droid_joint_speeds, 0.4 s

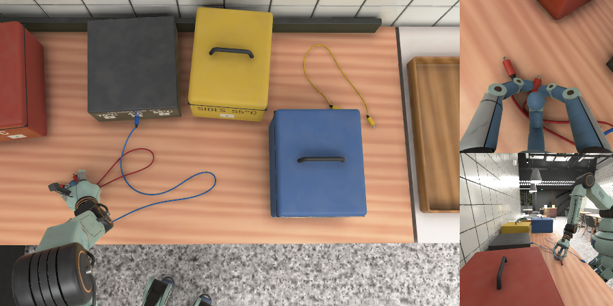R joints -40 43 121 -26 -32 101, 355 419 10, 29 62 -73, 83 -54 -13, 14, tips 0 -14 143, 2 9 141, 18 -11 95. Torso joints 280. Base. Camera 414 -34 1192, 17 6 -98, 41 -91 2

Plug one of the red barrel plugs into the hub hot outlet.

[0.00, -0.09, 0.04, -0.04, 0.05, 0.05, 1.00, 0.000, 0.007, 0.006, 0.001, 0.003, 0.002, 0.000, 0.000, 0.000, 0.001, 0.000, 0.000, 0.000]
